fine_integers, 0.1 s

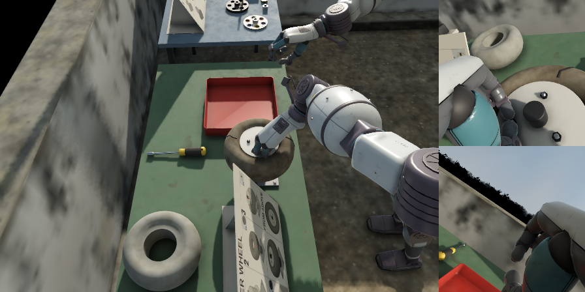R 697 -290 262, 55 14 -83, 80 20 57, 5, tips 24 40 133, 26 77 135, 9 54 93. L 746 42 172, 10 -13 -99, -74 -68 2, 0, tips 24 -45 133, 27 -69 135, 9 -55 80. Base. Camera 840 686 1043, 5 -60 -80, -100 -3 -4
69712,-29013,26203,16557,21310,6619,524,2436,3978,13338,2636,7653,13525,863,5431,9302,74568,4179,17200,27975,-12245,2145,0,2392,-4513,13318,2733,-6915,13541,899,-5457,7961,0,0,0

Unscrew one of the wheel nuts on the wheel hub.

69752,-28997,26190,16554,21317,6623,513,2433,3997,13336,2623,7672,13533,867,5435,9333,74524,3994,17091,30516,-5535,2176,0,2579,-5453,12863,2945,-6060,13087,900,-5551,7879,2,-1,-2
